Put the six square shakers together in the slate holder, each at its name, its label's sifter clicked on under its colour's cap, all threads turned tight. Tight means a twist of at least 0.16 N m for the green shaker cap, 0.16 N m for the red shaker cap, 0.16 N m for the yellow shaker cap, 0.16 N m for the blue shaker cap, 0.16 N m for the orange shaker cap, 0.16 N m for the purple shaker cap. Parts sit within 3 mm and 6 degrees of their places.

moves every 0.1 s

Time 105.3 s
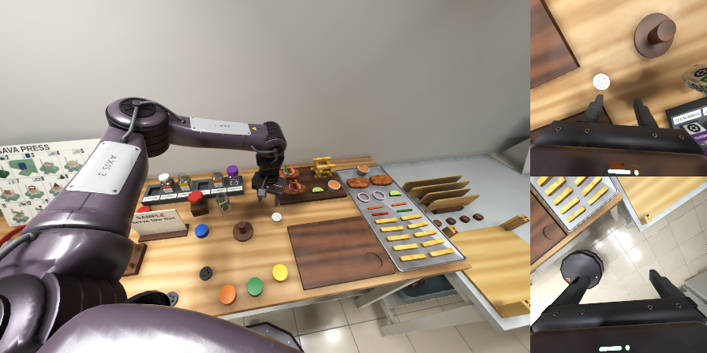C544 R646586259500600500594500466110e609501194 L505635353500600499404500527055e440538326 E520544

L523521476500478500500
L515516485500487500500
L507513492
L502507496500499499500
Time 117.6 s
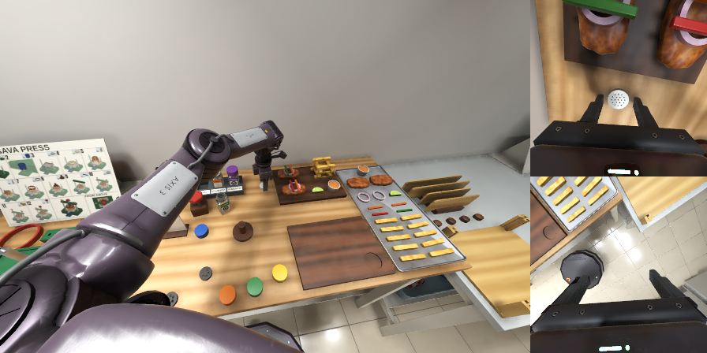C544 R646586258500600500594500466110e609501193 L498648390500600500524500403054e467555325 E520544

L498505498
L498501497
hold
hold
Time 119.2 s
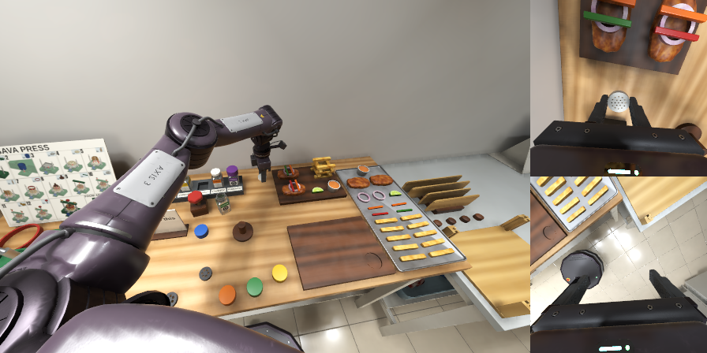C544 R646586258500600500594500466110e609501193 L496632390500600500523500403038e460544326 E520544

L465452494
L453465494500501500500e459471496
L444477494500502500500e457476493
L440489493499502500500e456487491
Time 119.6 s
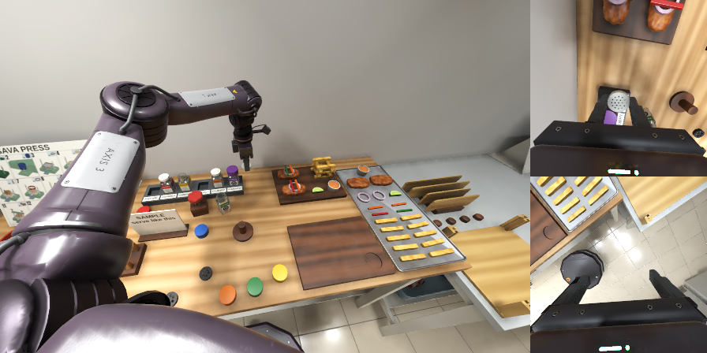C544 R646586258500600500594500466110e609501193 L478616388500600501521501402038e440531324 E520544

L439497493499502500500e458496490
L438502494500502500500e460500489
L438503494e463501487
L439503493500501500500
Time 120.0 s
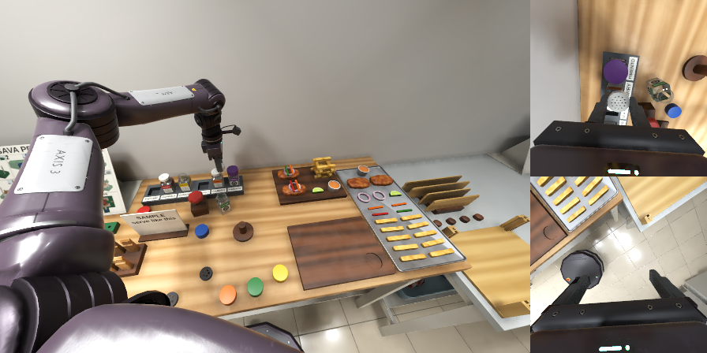C544 R646586259500600500594500466110e610501193 L451616385500600500519500402038e420530319 E520544

L439503493500502500500
L441504494
L446504494500501500500
L454505494
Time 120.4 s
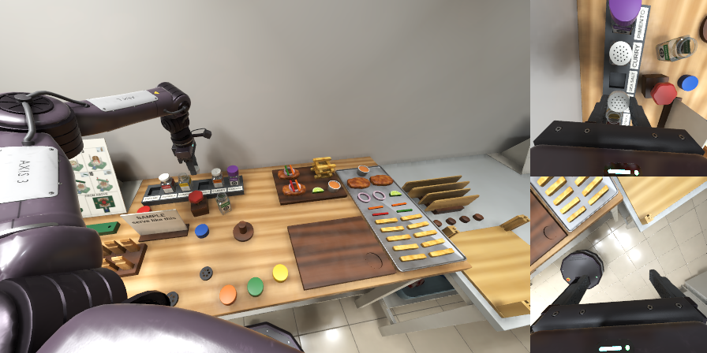C544 R646586259500600500594500466110e610501194 L426618383501600500516500401038e408532312 E520544

L463505496500501501500
L475506497
L486506497
L493503498
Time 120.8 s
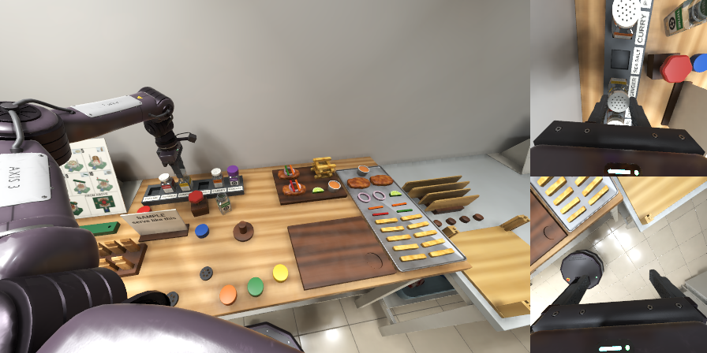C544 R646586259500600500594500466110e610501194 L414621381500600500516500401038e404534310 E520544

hold
hold
hold
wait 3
L502499500
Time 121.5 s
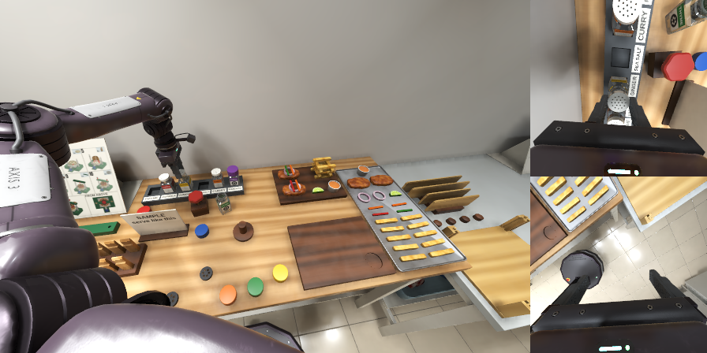C544 R646586259500600500594500466110e610501194 L413621381500600500516500401038e404534310 E520544

L503499500
hold
hold
hold
L499502498
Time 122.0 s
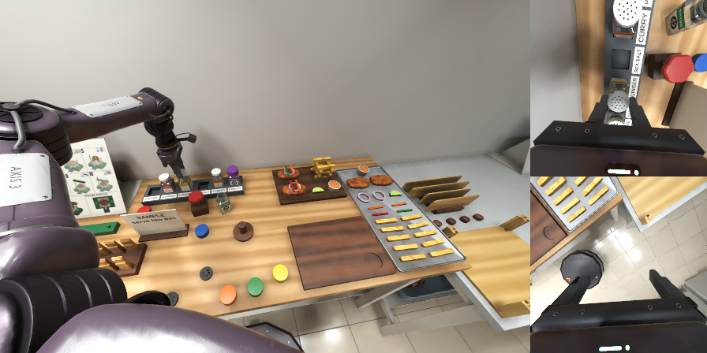C544 R646586259500600500594500466110e610501194 L414621382500600500516500401038e404534310 E520544

L499505498
L500507499
L500508499
L500509499
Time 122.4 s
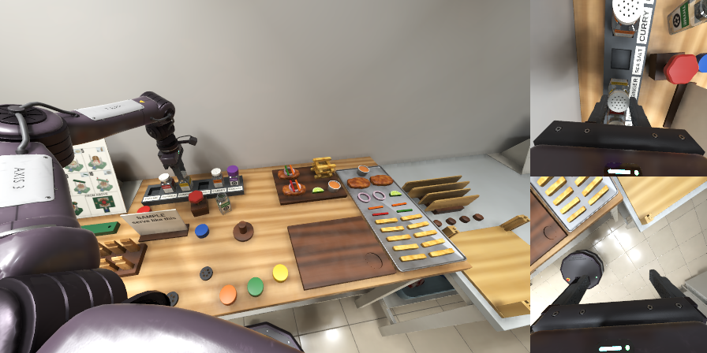C544 R646586259500600500594500466110e610501194 L414624382500600500516500401038e404535310 E520544

L500510499
L500512499
L499515499
L499516499
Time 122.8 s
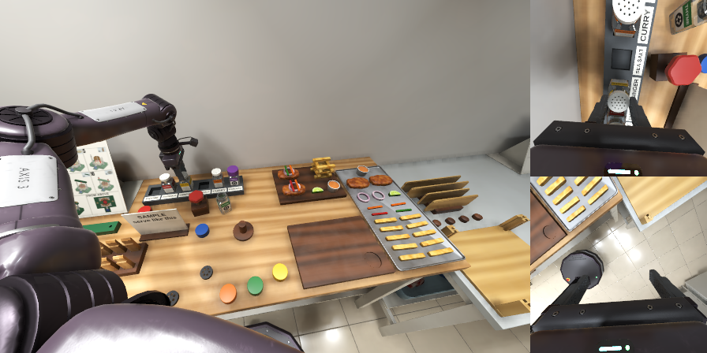C544 R646586259500600500594500466110e610501196 L414625383499600501516501401038e404536313 E520544

L499515498
L498508498
L498500498e498504499
L499494498
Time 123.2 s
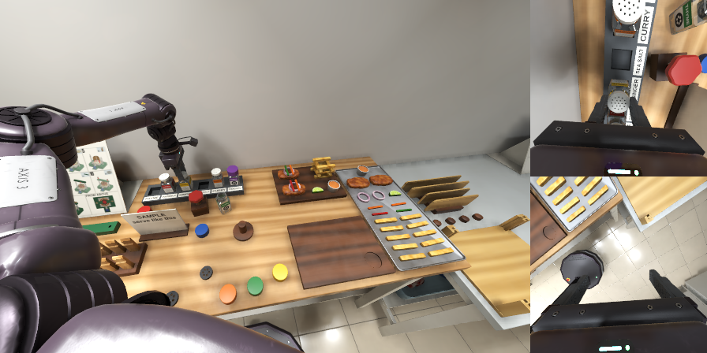C544 R647586259500600500594500466110e610501195 L414625382500600500516501401038e404536311 E520544

L499489498
L500489497
hold
hold
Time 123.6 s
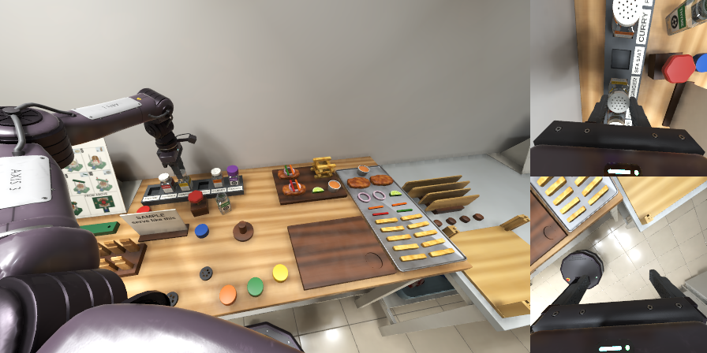C544 R646585259500600500594500466110e610501194 L414621382500600500516500401038e403535310 E520544

hold
hold
hold
L499503499
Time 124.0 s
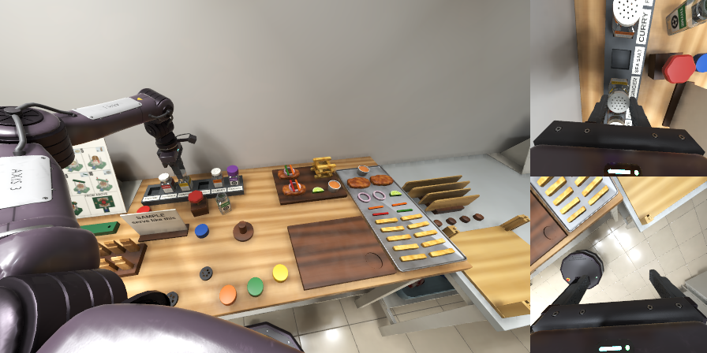C544 R646585259500600500594500466110e610501194 L414622382500600500516500401038e404536310 E520544

L499507498
L500508499
L500507499
hold
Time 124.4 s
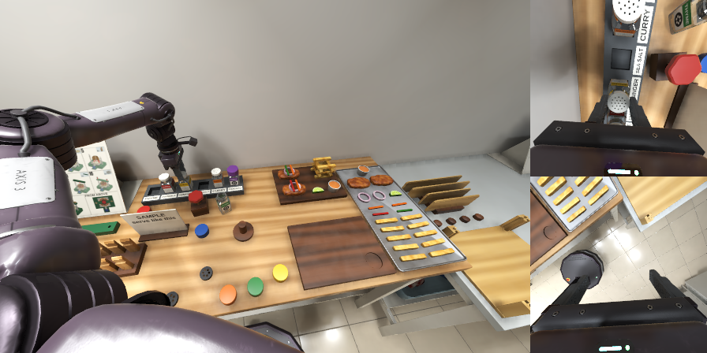C544 R646585259500600500594500466110e610501194 L414625382500600500516500401038e404537310 E520544

hold
hold
L499503498499500500510
hold
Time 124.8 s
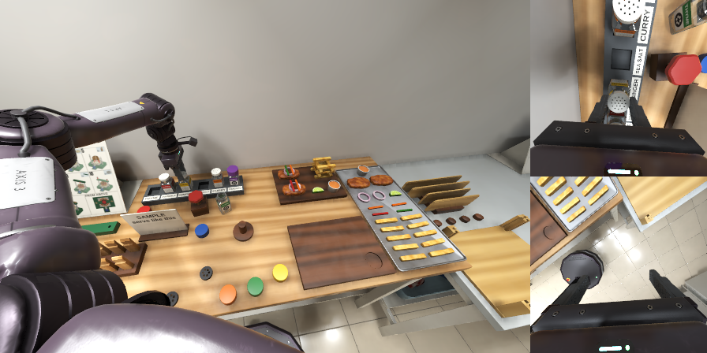C544 R646586259500600500594500466110e610501194 L414625382500600500516500401038e404537311 E520544

L499502498500500500500
hold
hold
L500499499
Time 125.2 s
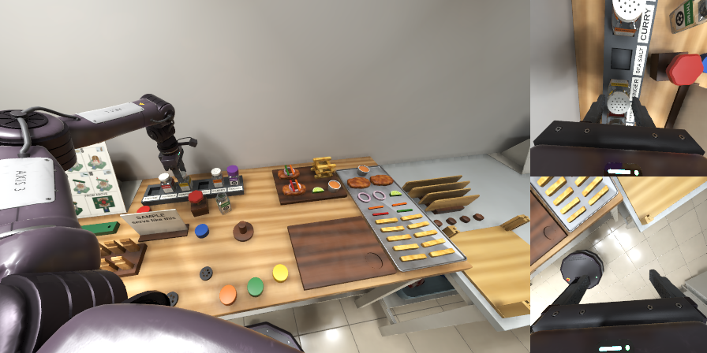C544 R646585259500600500594500466110e610501194 L414625382500600500516500401048e404537310 E520544

L500496498
L500490498
L500487499
L500490499
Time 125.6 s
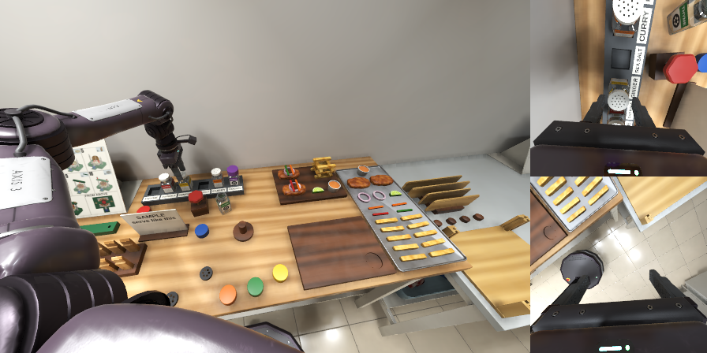C544 R646585259500600500594500466110e610501194 L414622382500600500516500401048e403536310 E520544

L500493499
hold
hold
hold
hold
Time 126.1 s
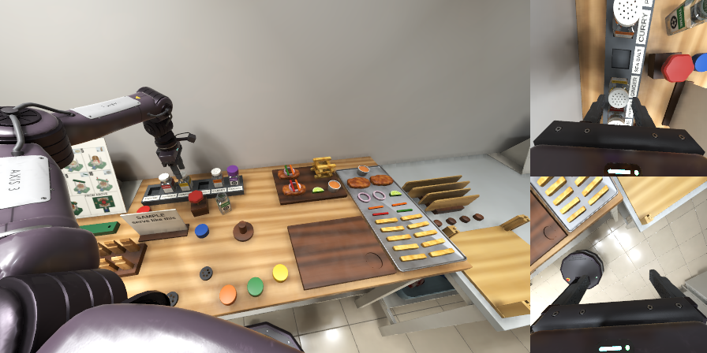C544 R646585259500600500594500466110e610501194 L414621382500600500516500401048e403535310 E520544

L500499499500500500466
hold
hold
hold
hold
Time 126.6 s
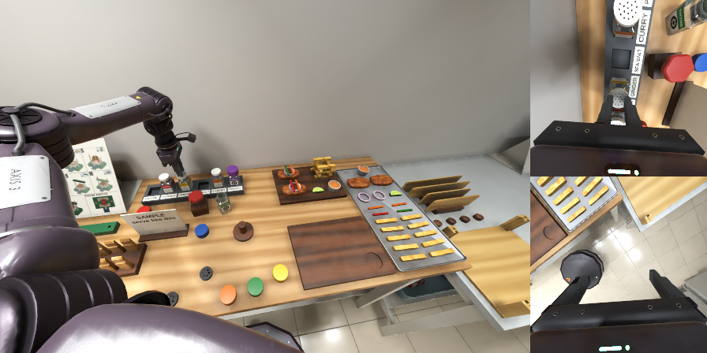C544 R646585259500600500594500466110e610501194 L414621382500600500516500401015e403535310 E520544

hold
L500500498
L500502498
L500504499
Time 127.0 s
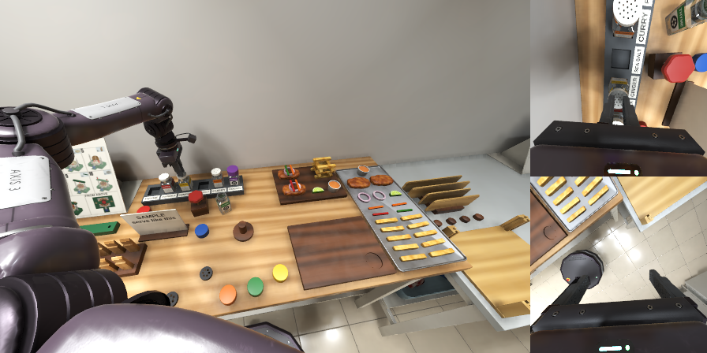C544 R646585259500600500594500466110e610501194 L414621382500600500516500401014e403536310 E520544

L500504499
L500503499
hold
hold
L500503499
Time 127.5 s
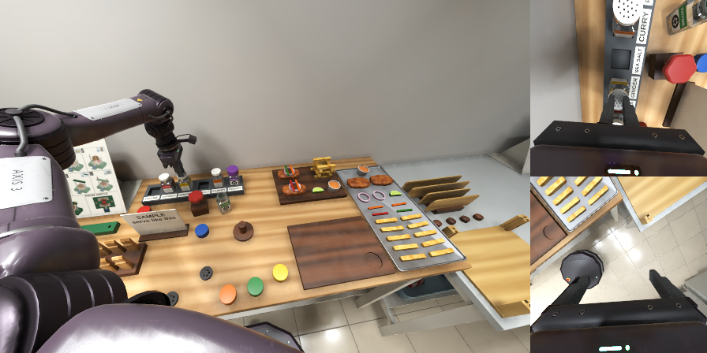C544 R646586259500600500594500466110e610501194 L414622382500600500516500401014e403536310 E520544

hold
hold
L499506499
L499510499
L499514498
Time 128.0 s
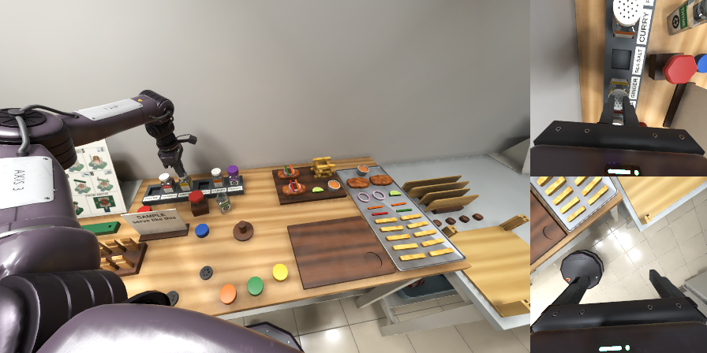C544 R646586259500600500594500466110e609501195 L414622383500600501516501401014e403537311 E520544

L499518498
hold
hold
L498509499
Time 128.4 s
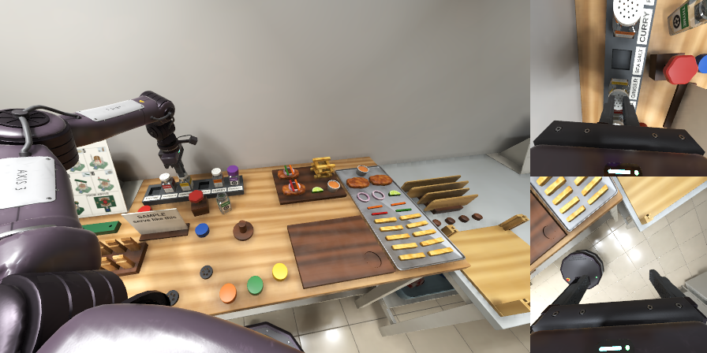C544 R646586260500600500594500466110e610501196 L414623383499600501516501401014e404537312 E520544

L498503498
L499501499
hold
hold
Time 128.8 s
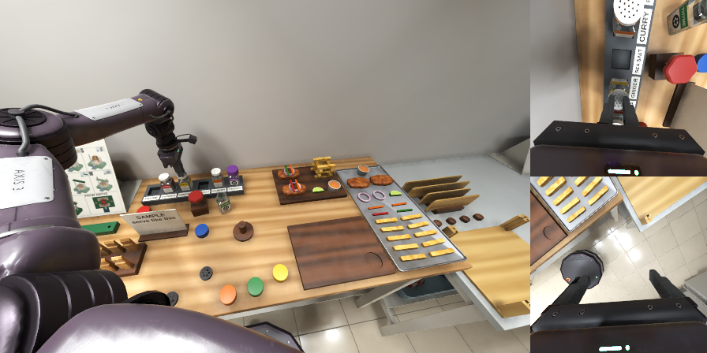C544 R646585259500600500594500466110e610501194 L414622382500600500516500401014e404536311 E520544

hold
hold
hold
L502487497500500500540
L506473493500500500540
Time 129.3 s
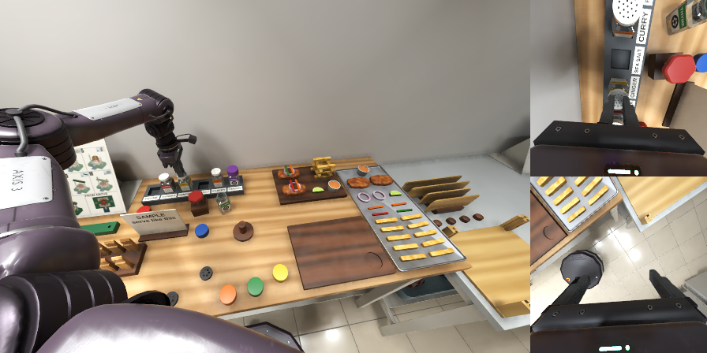C544 R646585259500600500594500466110e610501194 L414621381500600500516500401014e403536310 E520544

L519466481500499499540e491486489
L532469469500499500540e488482484
L541483461500499500534e489488486
L546499457e491497490
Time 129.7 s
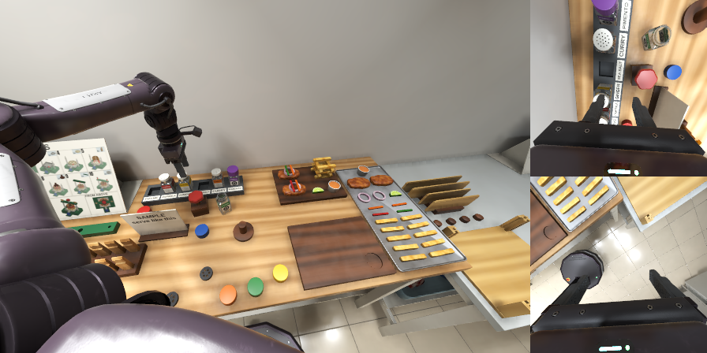C544 R646586259500600500594500466110e610501194 L427609370500600501517501401054e398530303 E520544

L547511457499499500500
L547515459
L546517459499499500500
L546517458500498499500
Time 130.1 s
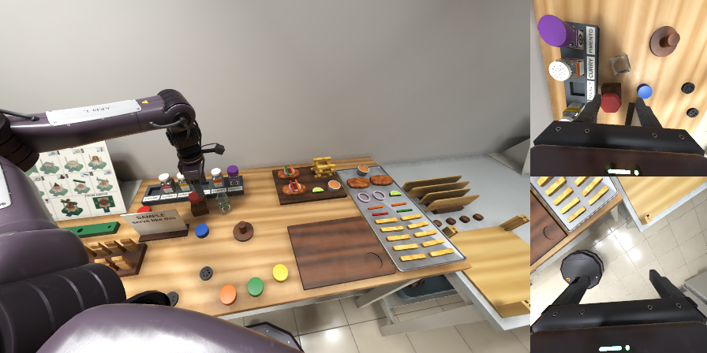C544 R646586259500600500594500466110e610501194 L448615353499600500518500402063e396532302 E520544

L547516457e512497511
L547516457499499499500e519494516
L546517457499499500500e526495521
L547517458e529495523
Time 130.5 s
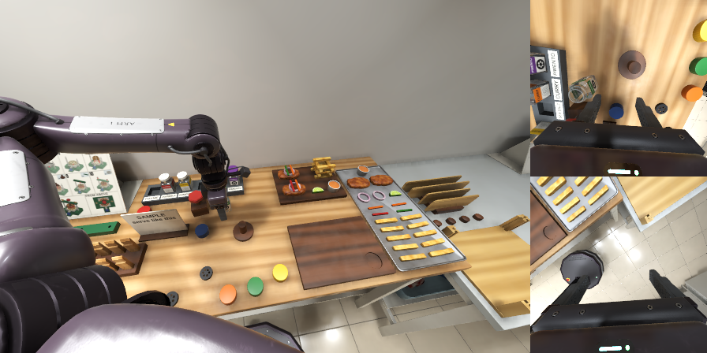C544 R646586259500600500594500466110e610501194 L468622335499600500520500402063e403530309 E520544

L547516458500499499500e535496524
L546516458500498499500e543499525
L546517458e549503526
L545517458499499499500e555506523
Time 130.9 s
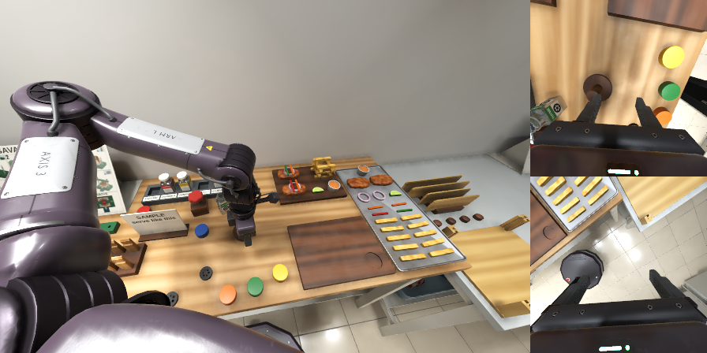C544 R646586259500600500594500466110e609501194 L489629317499600501522501403063e422530320 E520544

L544516460e559508518
L541516462500499499500e559511513
L534515467e551511508
L527514474e541512504
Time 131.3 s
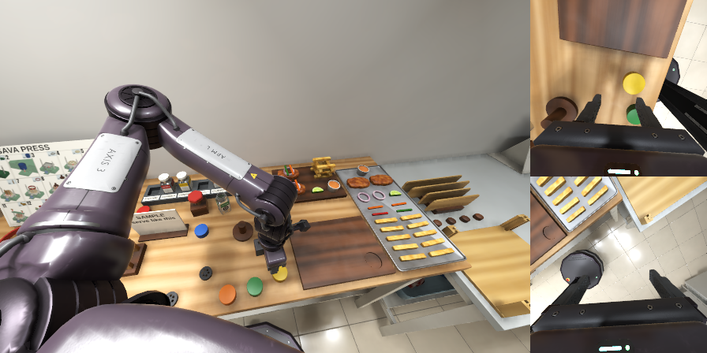C544 R646586259500600500594500466110e609501194 L506636300500600501523501403063e446533326 E520544

L518511483
L510509490
L503505496
hold
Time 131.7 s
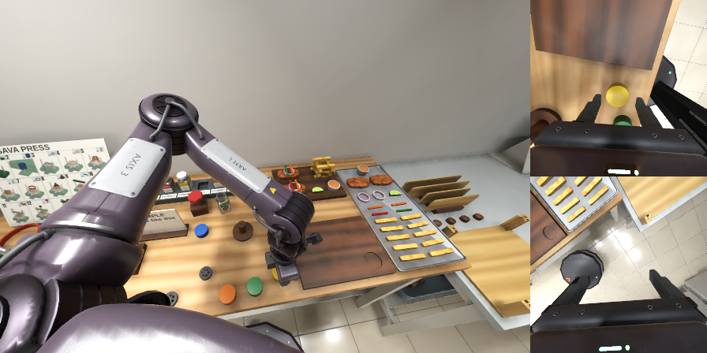C544 R646586259500600500594500466110e609501194 L512640295500600500524500403063e455537326 E520544

hold
hold
L499500499
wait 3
L498499500
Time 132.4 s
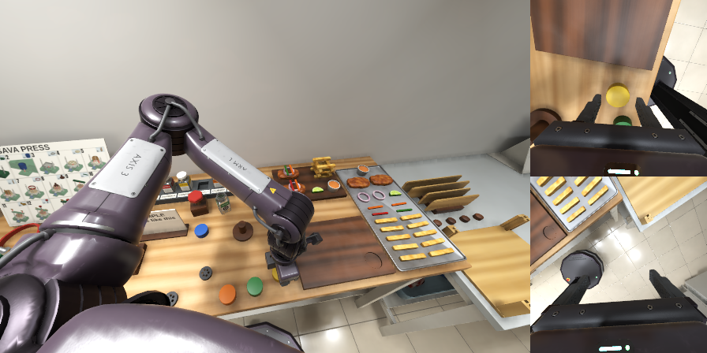C544 R646586259500600500594500466110e609501194 L512640295500600500523500403063e455537326 E520544

L497500500
hold
hold
L499499500
hold
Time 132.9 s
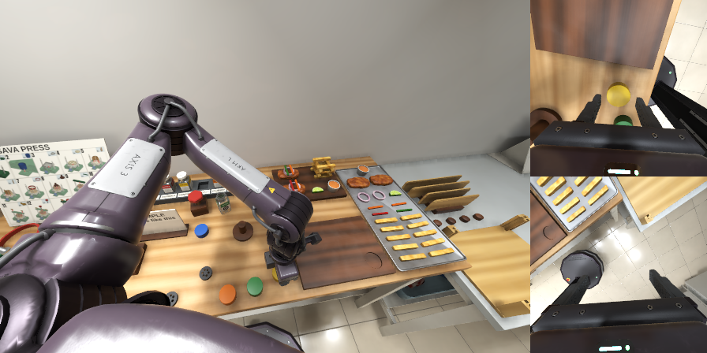C544 R646586259500600500594500466110e609501194 L512640296500600500523500403063e454537327 E520544

L499505500
L499515499500499500500
L499520499
L499517500
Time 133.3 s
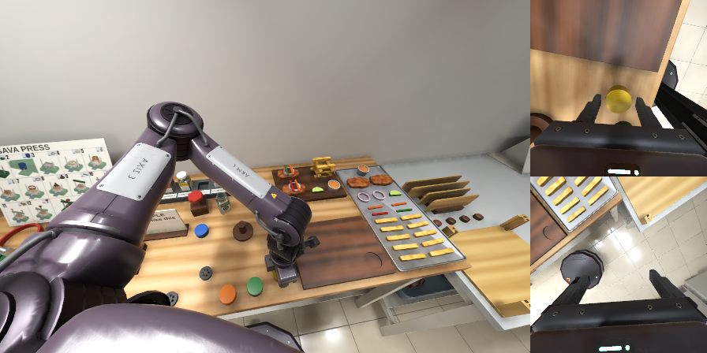C544 R646586259500600500594500466110e609501194 L512647296500600500524500403063e456541327 E520544

L499511500
hold
L498500499
hold
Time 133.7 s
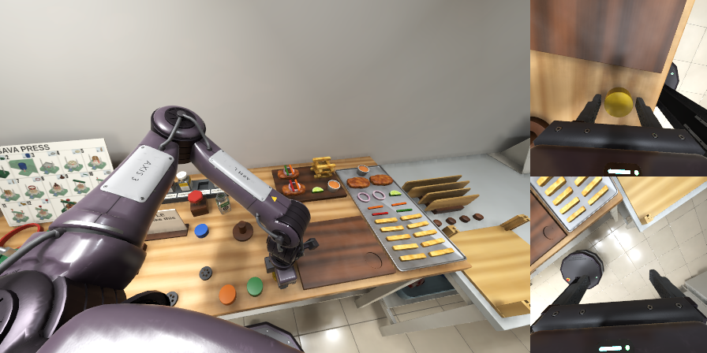C544 R646586259500600500594500466110e609501194 L512649296500600500524500403063e456543327 E520544

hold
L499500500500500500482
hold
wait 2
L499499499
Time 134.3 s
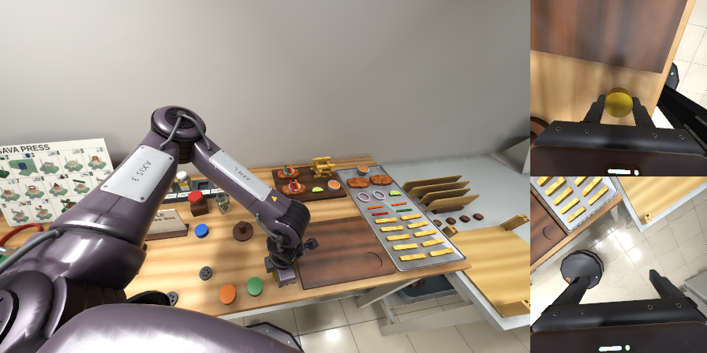C544 R646586259500600500594500466110e609501194 L512649296500600500524500403047e456543327 E520544

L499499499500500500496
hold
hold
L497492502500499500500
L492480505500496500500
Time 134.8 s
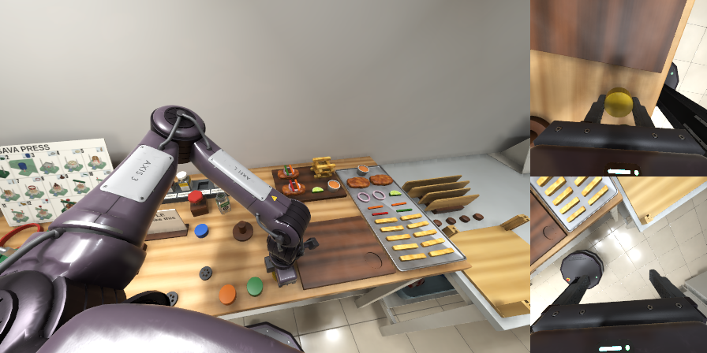C544 R646586259500600500594500466110e609501194 L512648296500600500525500403047e455542327 E520544

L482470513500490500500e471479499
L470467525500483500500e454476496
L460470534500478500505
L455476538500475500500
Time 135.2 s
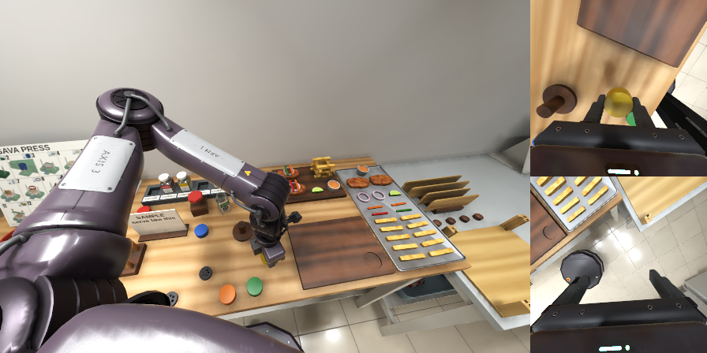C544 R646586259500600500594500466110e609501194 L500635306500600500547500412047e436534325 E520544

L453482540500473500500
L453485540500472500500e446498478
L453485540500471500500e453499476
L453485541500470501500e460503477
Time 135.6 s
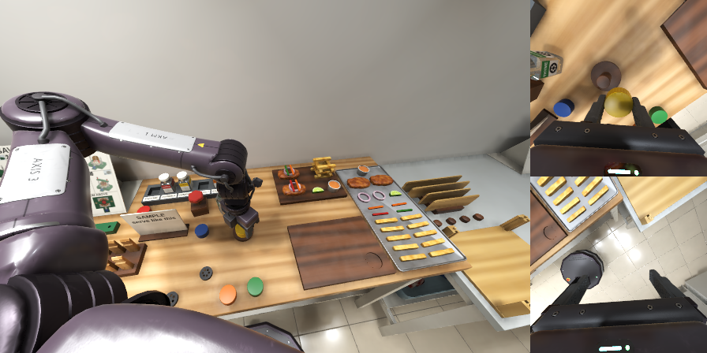C544 R646586259500600500594500466110e610501194 L480627324501600500579499439047e411533315 E520544

L452486540500469501500e467505478
L452486540500469501500e473505480
L453485541501469500500e480504483
L453486541501469500500
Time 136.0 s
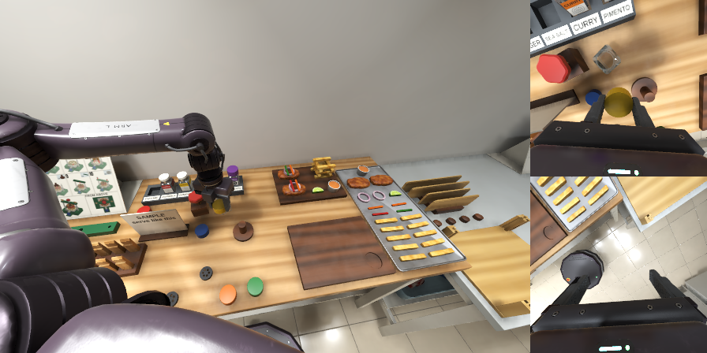C544 R646586259500600500594500466110e610501194 L459621342501600500598499482047e398535305 E520544

L453486541500469501500
L453485540500470501500
L454485540501471501500e502493500
L453486541501472501500e507488504
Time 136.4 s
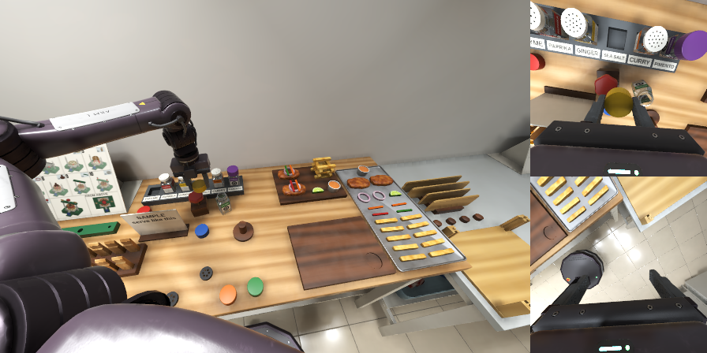C544 R646586259500600500594500466110e610501194 L439615360501600499596500529047e395535302 E520544

L454488541501474501500e512489509
L455494540501476501500e516493514
L461502535501480501500
L469512527501485500500
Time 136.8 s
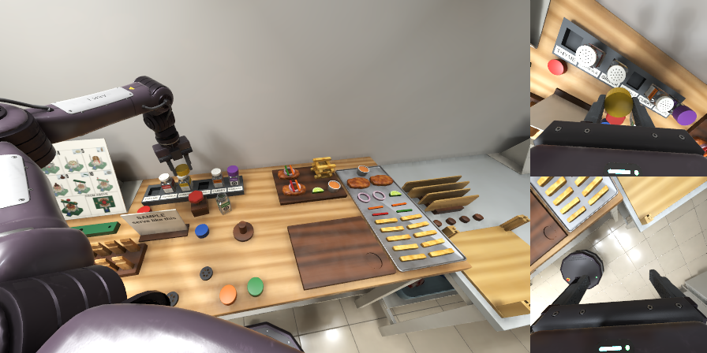C544 R646586259500600500594500466110e610501194 L419613377500600500579500561047e401533307 E520544

L480517517501490500500
L491516508
L498511502500499501500
hold
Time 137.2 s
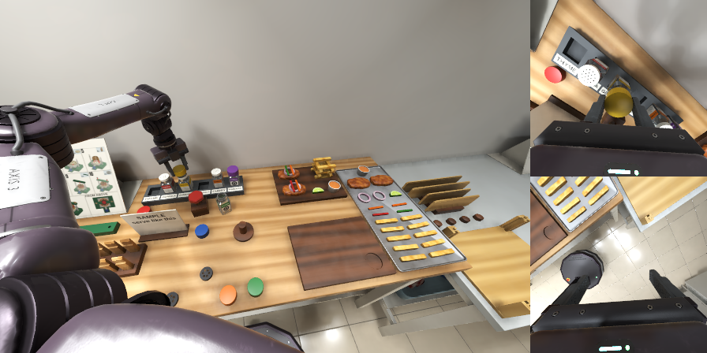C544 R646586259500600500594500466110e610501193 L413620382500600500573500568047e404535310 E520544

hold
L501499499
hold
L500500499
